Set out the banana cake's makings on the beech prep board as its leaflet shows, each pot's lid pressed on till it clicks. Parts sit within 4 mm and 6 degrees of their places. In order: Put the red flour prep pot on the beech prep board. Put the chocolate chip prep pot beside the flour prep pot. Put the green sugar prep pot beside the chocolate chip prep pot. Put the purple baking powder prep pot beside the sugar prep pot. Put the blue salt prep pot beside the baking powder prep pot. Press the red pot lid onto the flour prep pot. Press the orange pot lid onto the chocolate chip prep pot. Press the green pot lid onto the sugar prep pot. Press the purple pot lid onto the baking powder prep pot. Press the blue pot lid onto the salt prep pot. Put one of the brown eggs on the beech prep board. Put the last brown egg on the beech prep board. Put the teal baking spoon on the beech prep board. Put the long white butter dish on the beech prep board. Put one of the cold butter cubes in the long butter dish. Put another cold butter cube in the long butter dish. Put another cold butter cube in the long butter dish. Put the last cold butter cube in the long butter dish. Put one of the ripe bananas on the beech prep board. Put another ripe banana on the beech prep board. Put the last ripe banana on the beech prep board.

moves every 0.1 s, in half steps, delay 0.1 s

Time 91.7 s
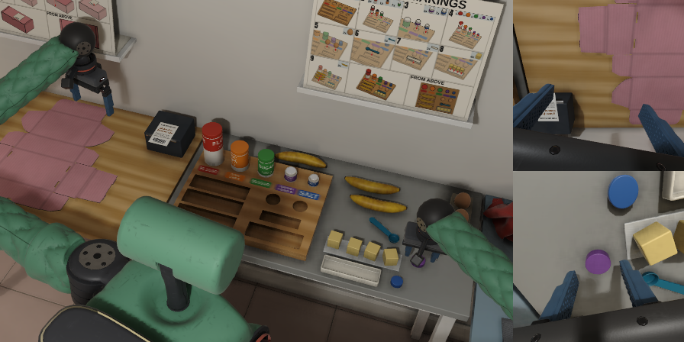C547 R611832484506598520404500528054e653761356 L391782573500600500414500552110e300781504

hold
hold
hold
R501504497
R502512499
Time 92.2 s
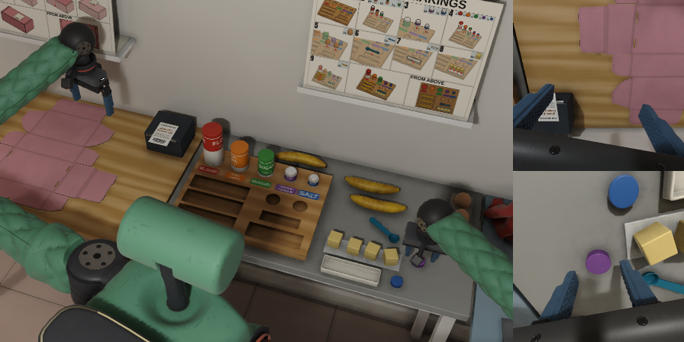C547 R611832484506598520404500528054e653761356 L391782573500600500414500552110e300781504

R501522502
R502528504
R502522504
R503514501
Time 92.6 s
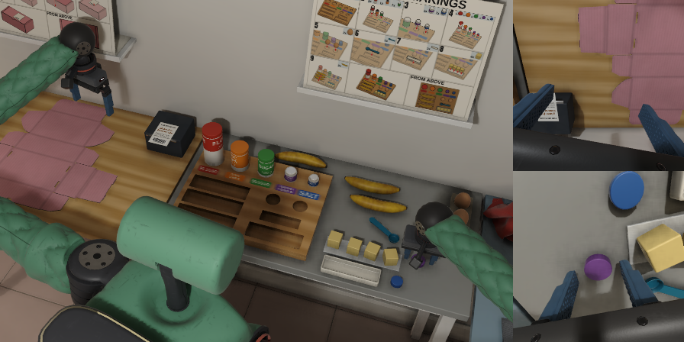C547 R612836485506598520404500528054e653762358 L391782573500600500414500552110e300781504

R502506499
hold
hold
R501498497500500500460
R501498497500500500460
